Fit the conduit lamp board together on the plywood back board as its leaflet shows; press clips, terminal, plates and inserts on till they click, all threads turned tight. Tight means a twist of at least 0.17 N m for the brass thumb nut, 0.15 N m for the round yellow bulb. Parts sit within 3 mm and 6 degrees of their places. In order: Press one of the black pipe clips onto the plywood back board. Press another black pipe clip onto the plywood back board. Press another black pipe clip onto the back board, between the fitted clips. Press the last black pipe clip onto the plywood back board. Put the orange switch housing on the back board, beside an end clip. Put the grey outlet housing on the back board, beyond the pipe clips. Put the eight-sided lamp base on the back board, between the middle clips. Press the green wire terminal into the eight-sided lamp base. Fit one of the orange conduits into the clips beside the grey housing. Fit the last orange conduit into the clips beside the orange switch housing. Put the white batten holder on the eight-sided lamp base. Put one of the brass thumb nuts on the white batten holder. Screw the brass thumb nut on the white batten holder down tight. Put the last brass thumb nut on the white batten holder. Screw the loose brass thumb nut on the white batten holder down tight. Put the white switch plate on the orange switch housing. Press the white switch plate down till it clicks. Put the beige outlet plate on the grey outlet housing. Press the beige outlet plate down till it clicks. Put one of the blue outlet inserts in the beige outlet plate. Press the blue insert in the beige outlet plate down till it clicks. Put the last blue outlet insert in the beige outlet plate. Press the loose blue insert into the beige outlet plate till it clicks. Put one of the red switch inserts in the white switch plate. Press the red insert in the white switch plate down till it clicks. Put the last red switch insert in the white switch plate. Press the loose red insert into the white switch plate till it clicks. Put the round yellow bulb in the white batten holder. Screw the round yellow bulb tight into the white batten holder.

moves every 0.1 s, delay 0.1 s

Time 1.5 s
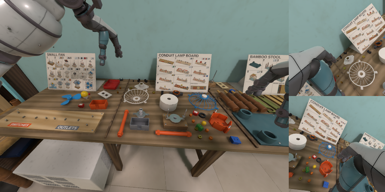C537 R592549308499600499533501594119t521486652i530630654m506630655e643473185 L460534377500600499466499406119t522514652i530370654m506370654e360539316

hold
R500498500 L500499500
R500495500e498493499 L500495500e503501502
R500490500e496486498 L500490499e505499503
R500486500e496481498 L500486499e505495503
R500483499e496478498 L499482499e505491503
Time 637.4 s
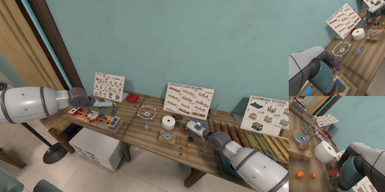C537 R585672369500586551440460569014t526533654i523578655m509556579e646612224 L437633370500600500430500429037t521471653i534413655m509413654e334549280

R495504501506490486500t500510498
R496504501506490486500i501490497
R496505500505490486500
R498506500505491486500
R498506500505491485500
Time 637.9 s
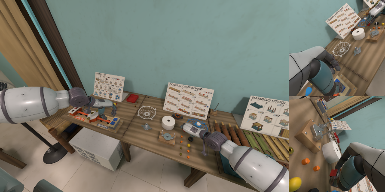C537 R583674370512578561419472551014t526533654i523578655m509556579e648607228 L437633370500600500430500429037t521471653i534413655m509413654e334549280

R498507499504492485500
R498506500504492485500t501511497i501489497
R498506500503493485500t500510498i501490498
R499506500503494487500
R499509499502496491500
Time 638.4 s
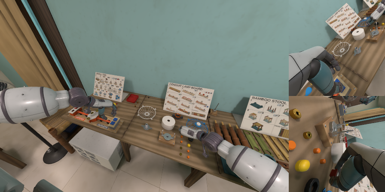C537 R583677370523568570407494537014t526533654i523578655m509556579e648607230 L437633370500600500430500429037t521471653i534413655m509413654e334549280

R500510499501498495500
R500511499500499498500
R500512500
R500508500
hold
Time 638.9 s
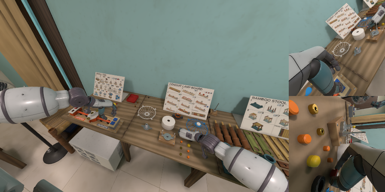C537 R583682370525565572406499533014t525533654i523578656m509556579e646609231 L437633370500600500430500429037t521471653i534413655m509413654e334549280

Rt503512497i502488496
Rt503514497i502486496
Rt502511498i501489497
Rt500504499i500496499
Rt500499500i500501500
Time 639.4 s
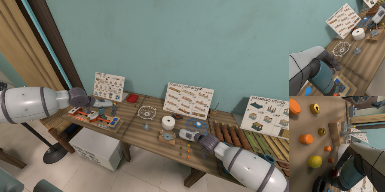C537 R583682370525565572406499534014t525533654i523578655m509556579e646609231 L437633370500600500430500429037t521471653i534413655m509413654e335549281

hold
R500502500t500499500i500501500
Rt500499500
Rt500497500i499503500
Rt499493500i499508500m500499503
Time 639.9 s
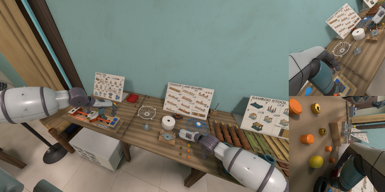C537 R583683370525565571406499534018t524531654i523581656m509556579e646609231 L437633370500600500430500429037t521471653i534413655m509413654e334549280

R500500500500500499500t499491500i499511499m500499504
Rt498495500i499507499m500498509
Rt498499500m500499509
Rt499502500m500500508
R500498500t499502500m500501505 L502500500
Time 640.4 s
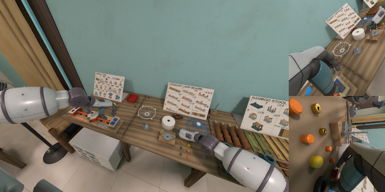C537 R583683370526565571406500534028t522524654i522591655m509554590e646609231 L437633370500600500430500429037t521471653i534413655m509413654e334549280

R500488500 L513501500500499500500
R500476500499500501500 L525502500500498500500
R502465499496500502500 L539503501500497500500
R505458496492500504500 L548504501500497500500
R511454489489501505500 L553504501500496500500e524498548
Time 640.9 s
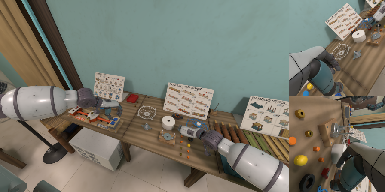C537 R584668369524569568406499534027t521525654i522591655m509555592e652599232 L453634370500600500433500426037t521471653i534413655m509413654e340549294

R517456481488501505500 L553504501500496500500e528497550
R523464472488501505500 L553502500500496500500e531498549
R528473465488501505500 L552504499500496500500e534501548
R531478462488501506500 L553502500501496500500e538502547
R532486460487501506500 L552504500501496500500e541504545
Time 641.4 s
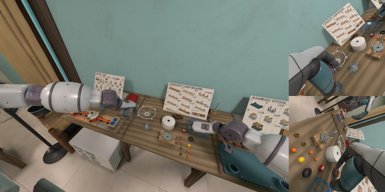C537 R594651355519582553407499536027t521525654i522591655m509555592e661580225 L479636371500600499438499421037t521471653i534413655m509413654e354548316

R533485462488501505500 L553503501501496500500e543503543
R532487461488501505500 L553504501500496500500
R532487460487501505500 L552504500500496500500
R533486460487501505500 L552504500500496500500e549508534
R533487460488501505500 L552503500501496499500e551506531
